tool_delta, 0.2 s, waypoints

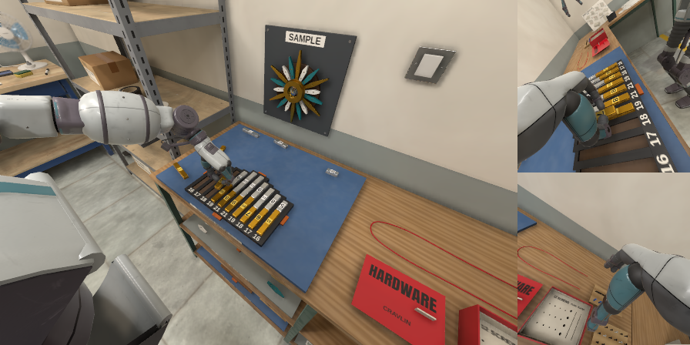R 607 300 11, 0 100 0, 63 0 78, 119, tips 21 -14 152, 30 130 154, 6 130 155. L -138 547 509, 9 100 -3, -88 9 47, 5, tips 24 -39 134, 27 -74 136, 9 -55 79. Base. Head 39 44. Camera 619, 0 70 72, 100 0 0

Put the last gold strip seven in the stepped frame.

R500500500500500500500 L525525511501503512495t501493497i501506497m500500500 B500500500
